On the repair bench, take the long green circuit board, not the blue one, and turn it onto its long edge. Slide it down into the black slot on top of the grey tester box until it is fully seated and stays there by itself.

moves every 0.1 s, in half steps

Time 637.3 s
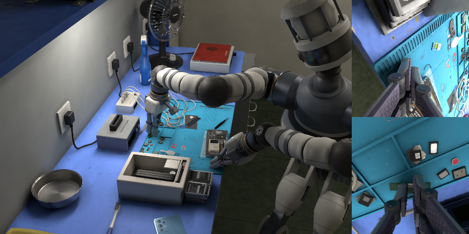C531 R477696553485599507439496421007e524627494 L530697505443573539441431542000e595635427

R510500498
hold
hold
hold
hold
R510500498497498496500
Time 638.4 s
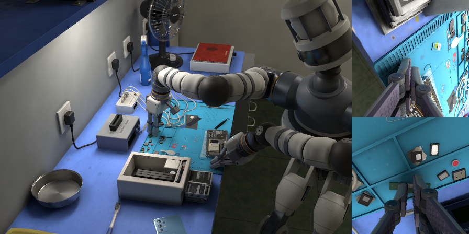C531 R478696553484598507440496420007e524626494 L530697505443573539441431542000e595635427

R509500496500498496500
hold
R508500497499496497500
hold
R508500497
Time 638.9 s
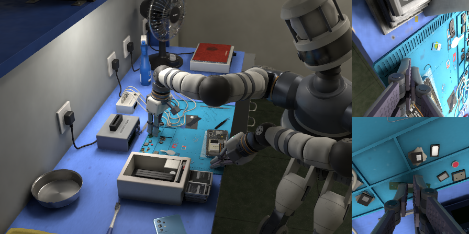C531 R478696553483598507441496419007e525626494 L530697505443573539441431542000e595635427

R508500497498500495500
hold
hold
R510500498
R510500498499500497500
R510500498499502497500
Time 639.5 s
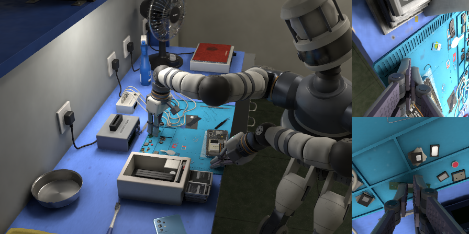C531 R478696553484598507441496419007e525626494 L530697505443573539441431542000e595634427

R509500500500502496500
R509500500500502496500
hold
hold
R511500501
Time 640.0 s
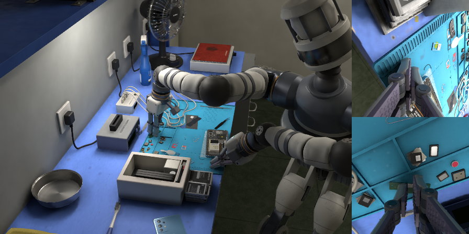C531 R478696553484598507440496420007e525626494 L530697505443573539441431542000e595635427

hold
hold
hold
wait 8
R508502497
hold
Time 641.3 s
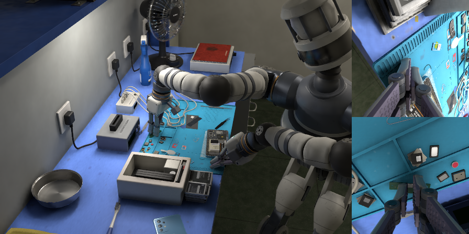C531 R479696553484598507440496420007e525626494 L530697505443573539441431542000e595635427

hold
hold
R504500502499500497500
hold
hold
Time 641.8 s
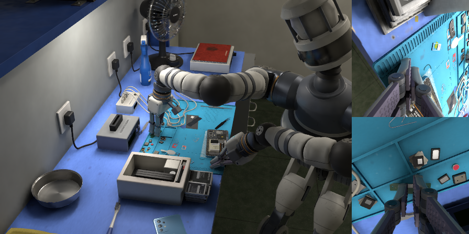C531 R480696553485599507440496420007e525625494 L530697505443573539441431542000e595635427

R503500499501498498500
hold
R503502499499498497500
R503502499499498497500
hold
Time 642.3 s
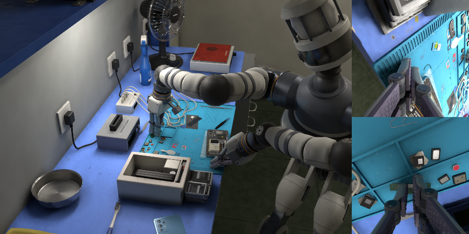C531 R480696553485599507441496420007e525625494 L530697505443573539441431542000e595635427

hold
R503500499499498497500
hold
hold
R500500500 L497510501
L498506499
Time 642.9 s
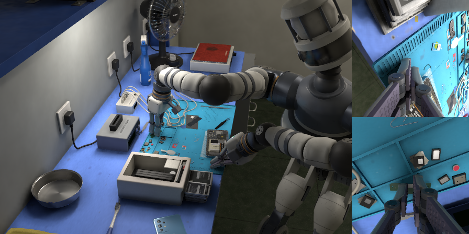C531 R480696553485599506441496419007e525625494 L530697505443573539441431542000e595635427

R497492501 L503492495
R499484502500502500500e505498496 L509474487499500497510
R504474500502514501500e508498493 L525452470497500496508
R509472500502530501500e514498491 L540440453497502494516e523460490
R512480502500546500500e513502489 L552446435496502491500e570438457
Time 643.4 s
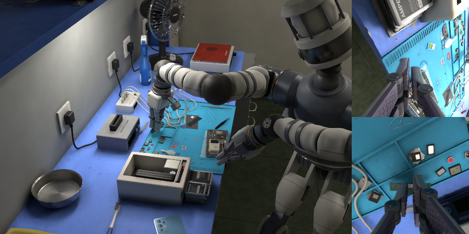C531 R481691553486599509431497428007e526624494 L535688498446575537439434544009e601626424

R517494502500556500500e509516487 L560460423496502491524e578446457
R517498502502562501500 L561462417493502492500e587450458
R519504503503562499500 L562470420492502489526e584474460
R517502502502564501500 L562468420490504488500e588484460
R517500502500564500500 L562468420492504489510
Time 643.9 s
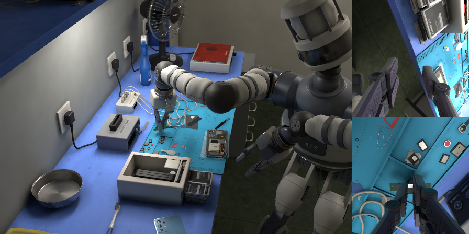C531 R485691554492598516403497475007e529629490 L551678477452581534435441549039e623617412

R519500503500562500500 L562470420493502487500
R520500501500562500500 L561468417491502486510
R520502501502564501500e500518496 L560468419490502488500e585506479
R517502502503562499500e497522496 L558470422492502489505e578512484
R513510500503556499500e493524501 L549476435494502490500
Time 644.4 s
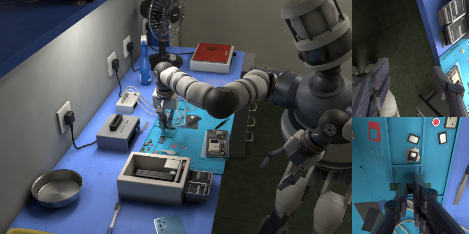C531 R490691554502598518404497529007e529633489 L566670457459587529431450553060e646618406

R509514500500546500500 L535484455495502493500
R504512500500528500500 L519492476
hold
R500502500 L501500498499500497500
hold
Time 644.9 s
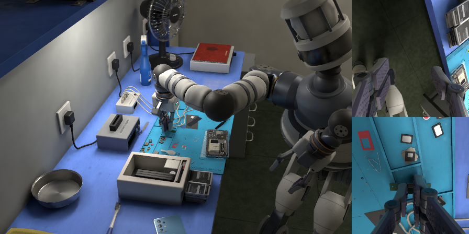C531 R491693554505598518411497545007e528635489 L570668453462588528430453554060e651618405

hold
R500504500
R503510499500498500500
R503514499
R500512500500498500511
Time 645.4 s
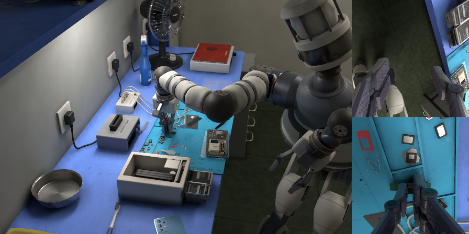C531 R491695554505598518410497544007e528636489 L570668453462588528430453554060e651618405

R500508500500498500500
hold
hold
hold
hold
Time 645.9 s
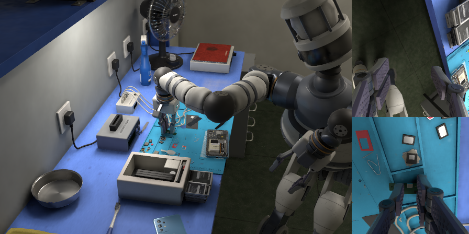C531 R491695554505598518410497543018e528636489 L570668453462588528430453554060e651618405

hold
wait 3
R500496500500500500506
R498492499499498502540
R497490496493494501540
R497492492487486502540
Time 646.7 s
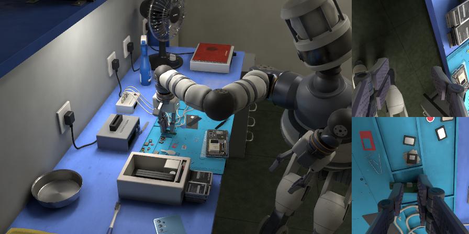C531 R491694554504599515409497541027e528634490 L570668453462588528430453554060e651618405

R497496489483482502540
R496498487480480503530
R496500487480480503500e488480514
R498504487482482504500
R499504493490490502500
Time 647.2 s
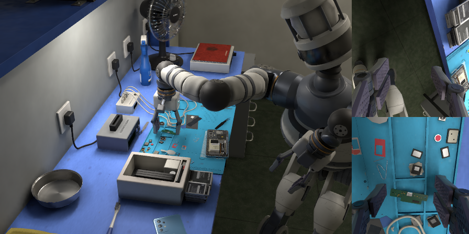C531 R490694550499600500403499525068e525629493 L570668453462588528430453554060e651618405

hold
hold
R500506500
R500512500
R502514501
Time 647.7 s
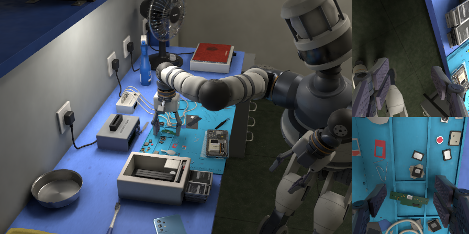C531 R490696550500600499403500525068e525629493 L570668453462588528430453554060e651618405

R502514501
hold
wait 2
R500500500500500500480
hold
hold
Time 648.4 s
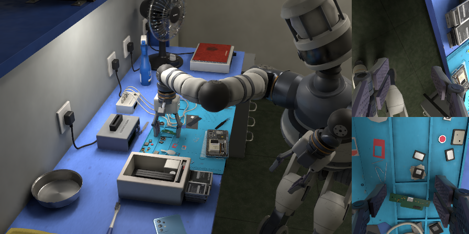C531 R490697550500600499403500525068e524630493 L570668453462588528430453554060e651618405

hold
hold
R498500499499500502500
hold
hold
hold
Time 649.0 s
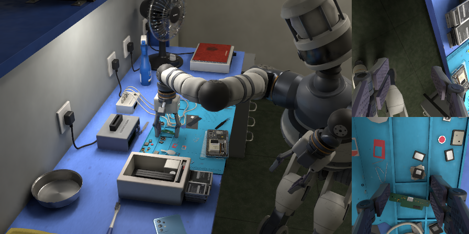C531 R490697550499600499403500525058e524629493 L570668453462588528430453554060e651618405

hold
R500496500e503472508 L500494500e505480507
R500480500497500501500e509410527 L500478500499500502500e511436526
R500460500e518358548 L501456503496500503500e517394545
R498442499499500502500e527342561 L501440503e518374557
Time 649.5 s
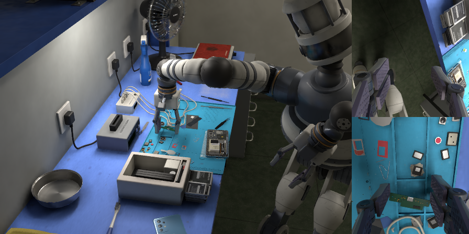C531 R490691550499600497403500525058e526614498 L570662453461588527431453555060e653607410

R498438499499500502500e529356565 L502438501497500501500e515376562
R499448497e524386558 L501450498e510396555
R501456498e521406556 L500458500e505408552
R500462500e519418555 L500464500e500416552
R502472501e515430557 L501472498501500498500e495422554
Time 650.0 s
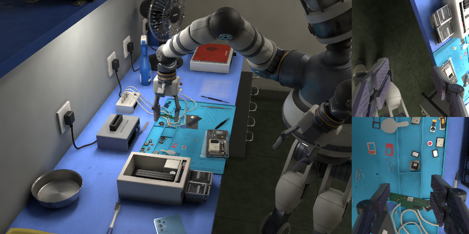C531 R490679550498600497403499525058e532584514 L570650453461588526431453555060e656580424

R501488503504500497500e508448554 L499490497504500497500e484436548
R502502501e501472537 L497504496e481462533
Re499490515
R504508502503500499500
L500494500
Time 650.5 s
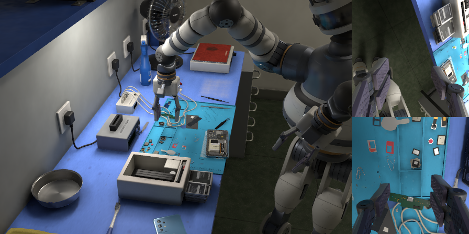C531 R490679550500600499403500525058e533578521 L569650452462588528430453554060e653572430

R500492500
hold
Re498488521
Re498474542
Re498470551
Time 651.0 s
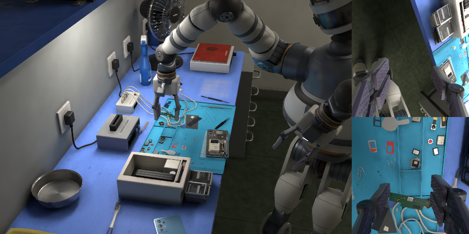C531 R490678550500600499403500525058e533575525 L570650453462588528431453554060e653571431

R497498501501502503500e499476540
R488492498503510508500e510486512
R479484498508522515500e520492483
R471478496511532522500e528502456
R462470496515540528500e533508441 L500494500500500500500
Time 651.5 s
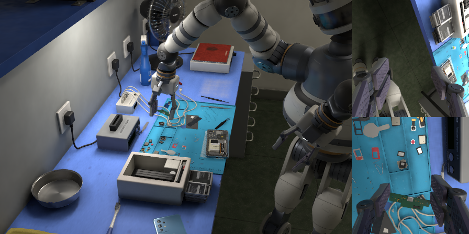C531 R485675550488599506410487541057e536572526 L570650453462588528431453554060e653572431

R457470496516542531500
R455470495515542532500
R455472495512542533500
R455476495506540537500
R454484494495534540500
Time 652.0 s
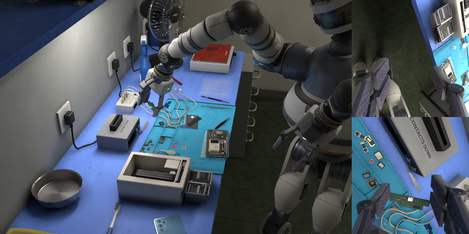C531 R474668549466591524438459567057e543579510 L570650453462588528430453554060e653571431

R454490492488528545500e500472531
R456496493481522546500e477436596
R460500495479518545500e452422675 Le498498504
R461498493478516547500e433446711
R462502487478516547500
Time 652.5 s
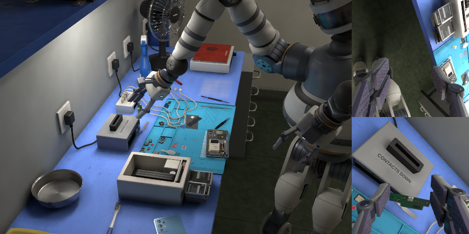C531 R463668548436574520471452583058e536568536 L570650453463588528430453554060e652571431

R452488480472514553500
R456498484474514550500
R456500489476516551500
R456502493477516549500
R456508498477516549500
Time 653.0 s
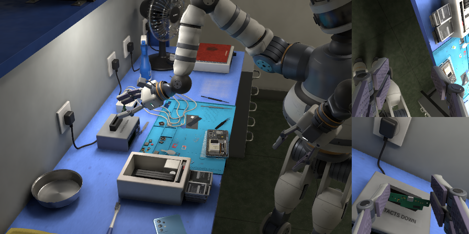C531 R452667545413545519503466594057e521579556 L570650453462588528430453554060e653571431

R460512504479514545500e446580513
R467514508483512536500
R478510507489508526500
R489506503
R497502501498500504500
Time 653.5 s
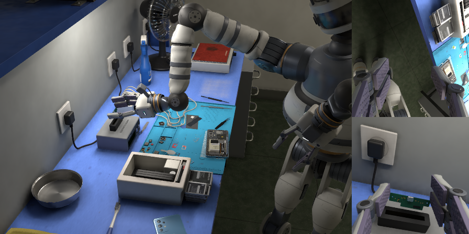C531 R445669546406525522517479596057e512593557 L570650453462588528430453554060e653571431

hold
hold
R505508498503500515500
R511516497507500531500
R511522497508498531500
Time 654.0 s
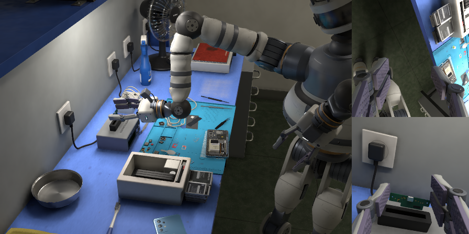C531 R447672545403512523520479596057e509598553 L570650453462588528430453554060e653571431

R506520497506498523500
R504514497
R503512499
hold
hold
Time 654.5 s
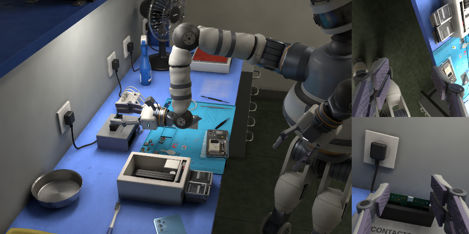C531 R447675545403505522521478595057e507607549 L570650453462588528430453554060e653571431

hold
R500502500
R500506500
R500510500
R500510500
R500512500
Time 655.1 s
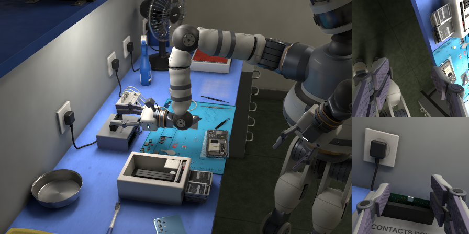C531 R448676545403504522521478595057e507608549 L570650453462588528430453554060e653571431

R500516500
R500520500
R500522500
hold
hold
